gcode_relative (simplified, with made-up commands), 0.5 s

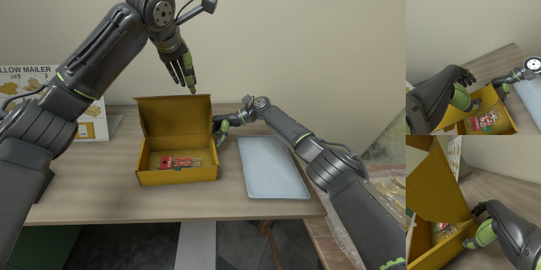R 581 -52 915, -53 57 -63, 73 68 -1, 70, tips 15 4 124, 24 89 125, 6 89 125, -10 40 66, -21 39 59. L 578 0 1137, -6 -27 -96, -100 -4 7, 44, tips 14 -17 124, 21 -77 126, 4 -77 125, -12 -78 122, -28 -79 109. Base. Head -3 41. Camera 109 -6 1353, 75 -4 -66, -5 -100 0

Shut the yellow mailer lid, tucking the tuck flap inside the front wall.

T1 G91 G1 X-5.1 Y-0.2 Z0.3 A0.1 B0.0 C-0.5 S69.5
T2 G91 G1 X-61.6 Y-2.7 Z-37.3 A0.1 B-7.3 C0.2 S45.2
